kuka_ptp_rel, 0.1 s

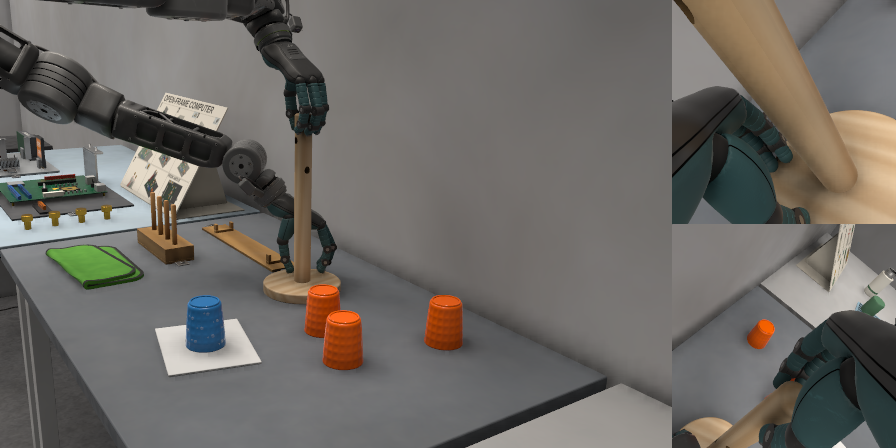R joints 87 4 -91 57 61 -110 132, 641 -77 1100, 4 4 -100, 13 -99 -3, 33, tips 16 24 124, 22 72 126, 4 73 126, -13 67 122. L joints 54 0 -71 38 50 -34 13, 666 -47 833, -3 -10 -99, -88 47 -2, 42, tips 15 -18 124, 21 -76 126, 4 -75 125, -13 -76 122. Torso joints 456. Base. Camera 7 -1094 1262, 55 79 -27, 82 -57 2

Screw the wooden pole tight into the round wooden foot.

R: PTP_REL {A1 0.50, A2 3.83, A3 -0.59, A4 6.44, A5 -2.11, A6 4.73, A7 -7.79}
R: GRIP(45.6)
R: SET_index({index_x 0.1, index_y -2.5, index_z 1.1})
R: SET_middle({middle_x 0.0, middle_y -1.0, middle_z 0.1})
R: SET_ring({ring_x 0.0, ring_y 2.4, ring_z 0.0})
L: PTP_REL {A1 0.06, A2 -0.16, A3 0.05, A4 -0.33, A5 0.17, A6 0.09, A7 -0.25}
L: GRIP(52.7)
